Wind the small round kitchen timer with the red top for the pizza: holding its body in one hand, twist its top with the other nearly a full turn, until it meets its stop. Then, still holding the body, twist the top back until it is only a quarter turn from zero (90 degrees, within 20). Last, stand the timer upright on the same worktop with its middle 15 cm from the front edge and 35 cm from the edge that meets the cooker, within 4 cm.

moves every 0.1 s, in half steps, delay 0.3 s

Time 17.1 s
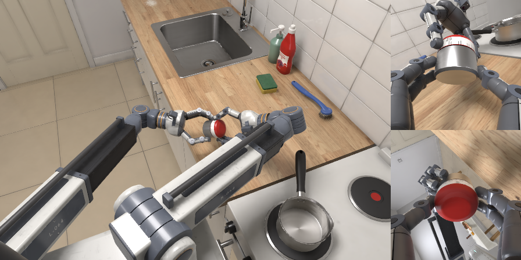C549 R514682409418547533521578441054t500464645i512534646m488535646e545650373 L505686414598504478479540411054t500537645i512466646m488466647e437677404

R499498496436542533500 L499496496514492492500
R499498496441538530500 L496496495510494494500
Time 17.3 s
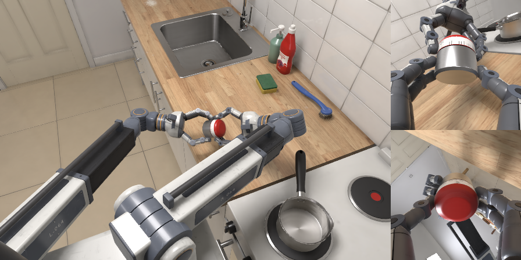C549 R514682409417544535501563423054t500464645i512534646m488535646e545652372 L505686414599502483484547413054t500537645i512466647m488466647e437678402

R499498498451532524500 L497496497507494495500
R499498498461526520500 L497496497
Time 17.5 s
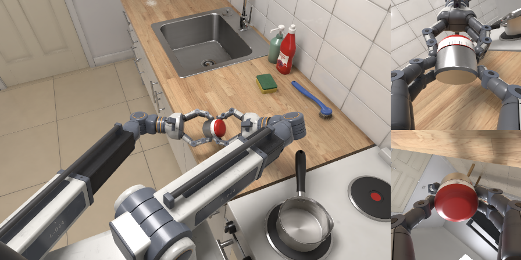C549 R514682409418543538481542411054t500464645i512534646m488535646e545653371 L505686414599499487489552415054t500537645i512466647m488466647e436679399

R499498498470522516500
R499498498475518512500
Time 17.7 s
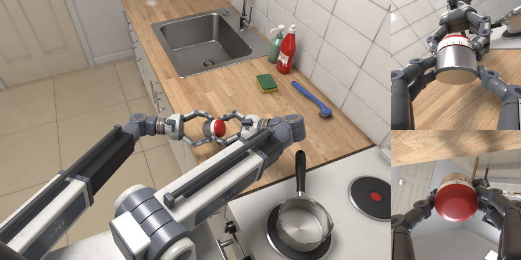C549 R514683409418542539467521408054t500464645i512534646m488535646e545653369 L505686414599498488492555417054t500537645i512466647m488466647e436680398

R499498498480514510500
R499496498485510506500
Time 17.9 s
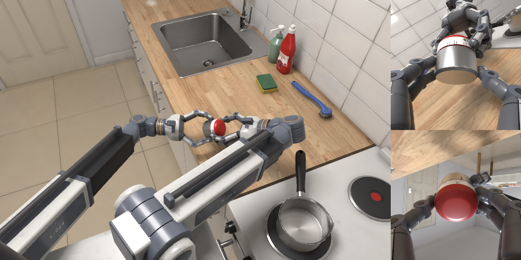C549 R514683409419542541460510409054t500464645i512534646m488535646e544653369 L505686414599497490493556417054t500537645i512466647m488466647e436680397

R499496498491506504500
hold
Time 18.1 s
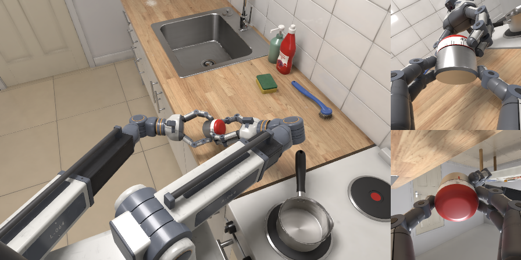C549 R514683409419541542454500411054t500464645i512534646m488535646e544654368 L505686414599497490493556417054t500537645i512466647m488466647e436680397

R499498498 L497496497504498499500
hold
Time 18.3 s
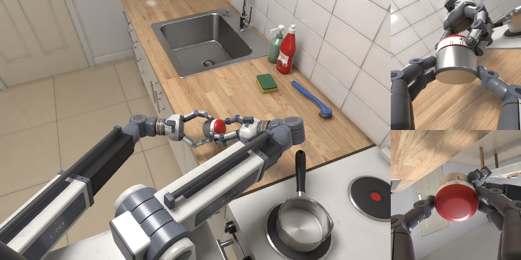C549 R514683409420542542451493413054t500464645i512534646m488536646e544654367 L505686413599497489492555417054t500536645i512465647m488465647e436680397

hold
R499498498511496496500
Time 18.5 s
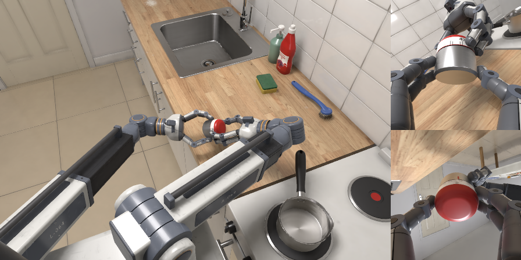C549 R514683409419542542451493413054t500464645i512534646m488536646e544653368 L505686413599498489492555417054t500536645i512465647m488465647e436680397

R500496500525486488500
R500496500543474478500
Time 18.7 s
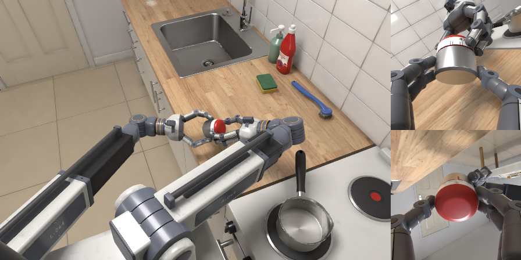C549 R514683409419542542451493413054t500464645i512534646m488536646e544653368 L505686413599498489492555417054t500536645i512465647m488465647e436680397

R498496501559462470500
R498496501574454464500
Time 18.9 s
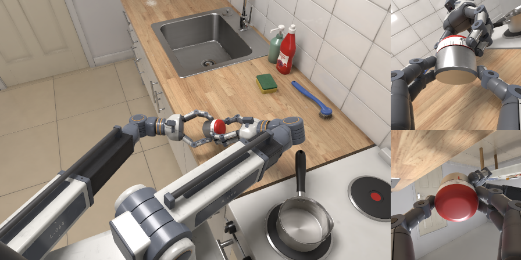C549 R514683409419541542453499412054t500464645i512534646m488535646e544654367 L505686413599498489492555417054t500537645i512465647m488465647e436680397

R498496501580450459500
R498496501584448457500
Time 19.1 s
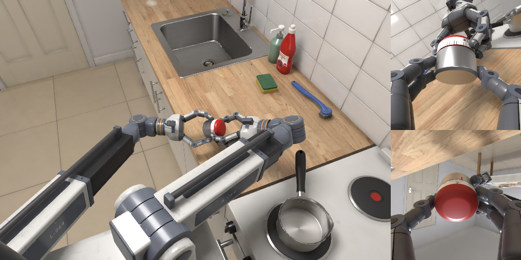C549 R514683409419541541460511409054t500464645i512534646m488535646e544653368 L505686413599497490493556417054t500536645i512465647m488465647e436680397

R498494501586446457500
R497494499586446457500 L499496498
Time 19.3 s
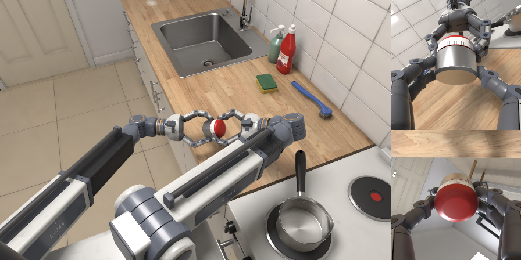C549 R514683409417542537483545412054t500464645i512534646m488535646e545653370 L505686413599497490493556418054t500536645i512465647m488465647e436680397

R497494499584446457500
R497494499584446457500
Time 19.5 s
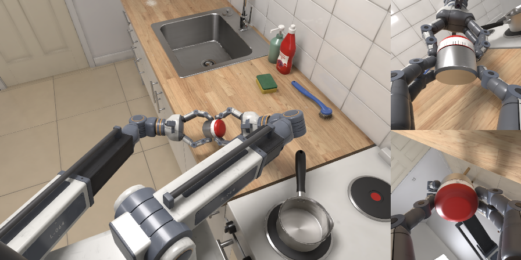C549 R514682409417545534507569428054t500464645i512534646m488535646e545652372 L504686413599497490493556418054t500537645i512465647m488465647e436680397

R497496497584446457500
R497496497586446457500
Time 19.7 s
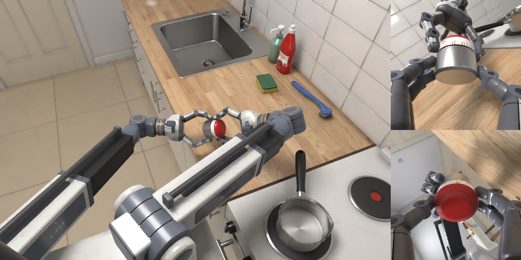C549 R514682409418548533531584454054t500464645i512534646m488535646e545650373 L505686413599497490493556418054t500537645i512466647m488465647e436680397

R497496497586446457500
R497496497584446457500
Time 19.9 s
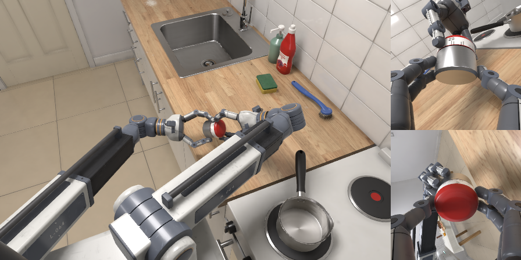C549 R514682409420551531549586487054t500464645i512534646m488535646e544649374 L505686413599497490493556418054t500537645i512465647m488465647e436680397

R497496497584446457500
R499498496584446457500
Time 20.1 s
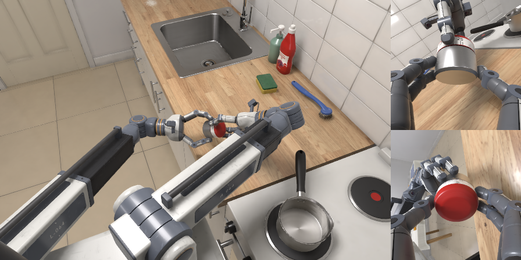C549 R514682409421553532559580513054t500464645i512534646m488535646e543647373 L505686413599497490493556418054t500537645i512466647m488465647e436680397

R498498494584446457500
R499498496586446457500
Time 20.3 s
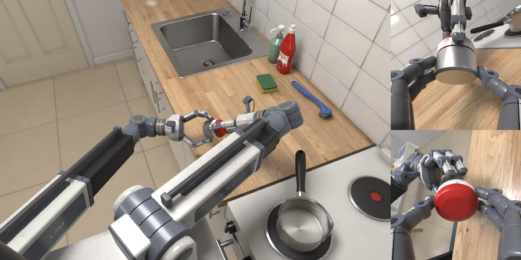C549 R514682409424556533564555553054t500464645i512534646m488535646e542646372 L505686413599497490493556418054t500537645i512466647m488465647e436680397

R499498496586446457500
R499498496584446457500
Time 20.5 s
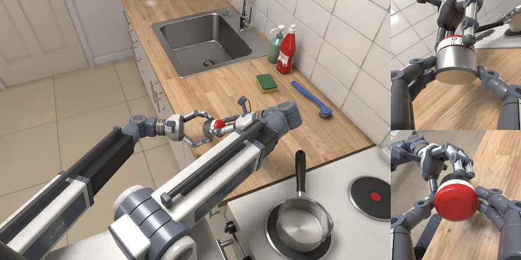C549 R514682409426557535558526577054t500464645i512534646m488535646e540645371 L505686413599497490493556418054t500537645i512466647m488465647e436680397

R499500496584446457500
R499500496586446457500
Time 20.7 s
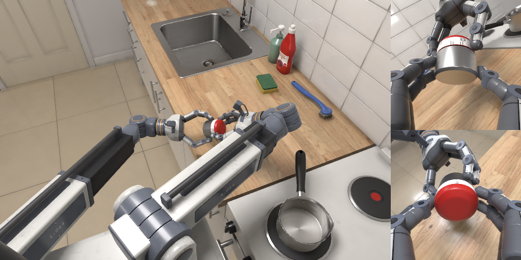C549 R513682409428558538543493590054t500464645i512534646m488535646e539645369 L505686413599497490493556418054t500537645i512466647m488465647e436680397

R499500496585448459500
R499500496577452462500
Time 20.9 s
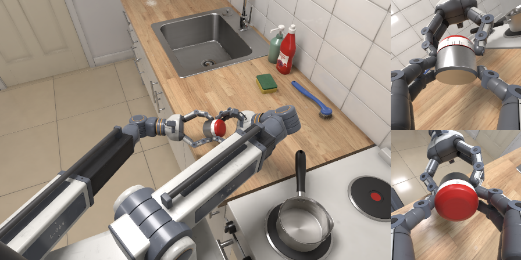C549 R513682408429557541522462590054t500464645i512534646m488535646e538645367 L505686413599497490493556418054t500537645i512466647m488465647e436680397

R499500498568458466500
R499498498552468473500
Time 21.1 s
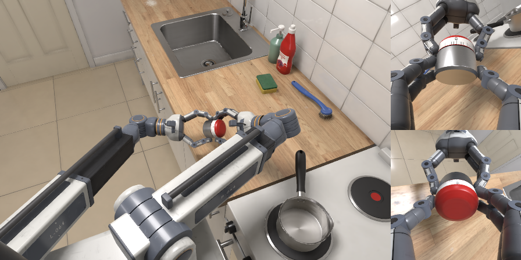C549 R513682408429555545498435576054t500464645i512534646m488535646e538646365 L505686413599497490493556418054t500537645i512466647m488465647e436680397

R499498498536478481500
R499498498518488491500
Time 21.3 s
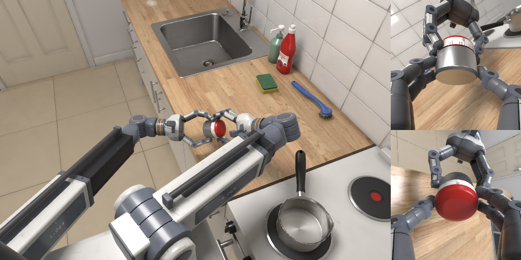C549 R513682408429553547482422561054t500464645i512534646m488535646e538648364 L505686413599497490493556418054t500537645i512466647m488465647e436680397

hold
hold
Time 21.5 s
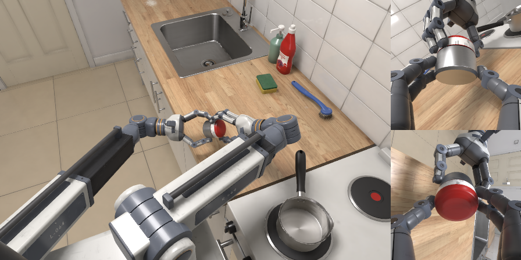C549 R514682408428551548465414538054t500464645i512534646m488535646e538649363 L505686413599497490493556418054t500537645i512466647m488465647e436680397

L495496498t500483497i500514497m500515497
Lt500494499i500505499m500505499
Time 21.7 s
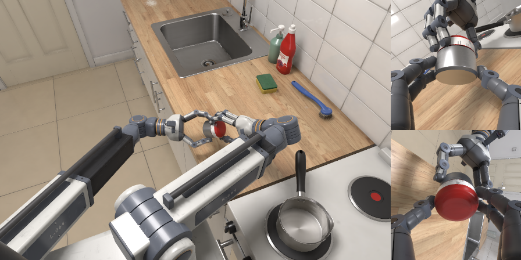C549 R514682408428550548462414533054t500464645i512534646m488535646e538649363 L505686413599497490493556418054t500537645i512466647m488465647e436680397

Lt500501500i500499500m500499500
Lt500502500i500498500m500498500
L493498499t500503500i500497500m500497500
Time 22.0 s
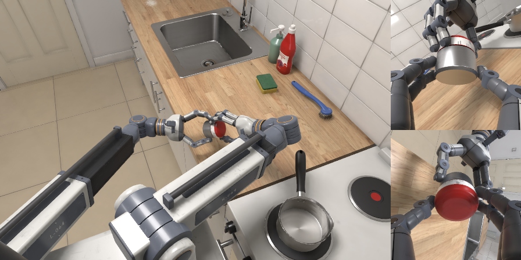C549 R514682408428550548462414533054t500464645i512534646m488535646e538649363 L505686413599497490493556418054t500537645i512466647m488465647e436680397

R498496501502500499500 L489498500t500503500i500496500m500496500
R497494508501500497500 L483498500t500511500i500488500m500488500
